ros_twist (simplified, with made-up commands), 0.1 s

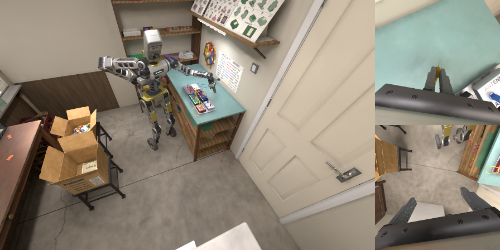R 370 -283 1263, 0 0 -100, 0 100 0, 110. L 404 563 883, 41 19 -89, 41 -91 -1, 11. Base. Camera 1193 -726 1882, -47 49 -73, 71 71 2

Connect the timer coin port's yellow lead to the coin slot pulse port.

right_twist: {linear: {x: 0.000, y: 0.000, z: 0.000}, angular: {x: 0.00, y: 0.00, z: 0.00}}
right_gripper: {position: 0.110}
left_twist: {linear: {x: 0.006, y: -0.097, z: 0.206}, angular: {x: -0.19, y: 0.66, z: -0.97}}
left_gripper: {position: 0.000}
cmd_vel: {linear: {x: 0.000, y: 0.000}, angular: {z: 0.00}}
